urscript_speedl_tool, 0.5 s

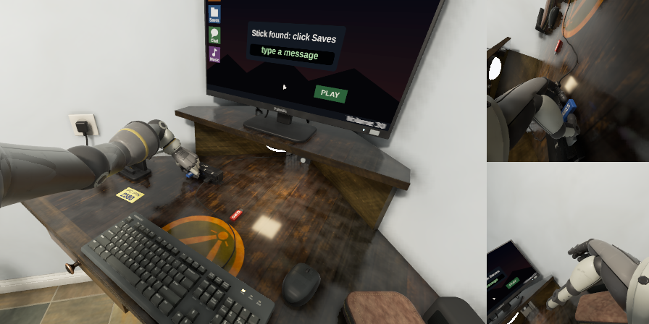R 139 167 1, 7 5 100, 97 -22 -6, 81, tips 13 -10 103, 18 89 104, 3 90 105, -11 90 102, -24 88 86. L -163 486 717, 20 93 31, -83 0 56, 15, tips 14 -20 91, 14 -59 92, 5 -36 63, -8 -34 56, -18 -33 50. Camera 1265, 3 50 86, 100 -6 0

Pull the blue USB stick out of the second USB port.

speedl(in_tool([0.000, 0.000, 0.000, 0.00, 0.00, 0.00]), a=5) # right
rq_move(0) # right
set_thumb([0.000, 0.000, 0.000]) # right
set_index([0.000, 0.000, 0.000]) # right
set_middle([0.000, 0.000, 0.000]) # right
set_ring([0.000, 0.000, 0.000]) # right
set_little([0.000, 0.000, 0.000]) # right
speedl(in_tool([0.000, 0.000, 0.000, 0.00, 0.00, 0.00]), a=5) # left
rq_move(223) # left
set_thumb([-0.001, 0.001, 0.000]) # left
set_index([0.001, 0.018, 0.000]) # left
set_middle([0.000, 0.000, 0.000]) # left
set_ring([0.000, 0.000, 0.000]) # left
set_little([0.000, 0.000, 0.000]) # left
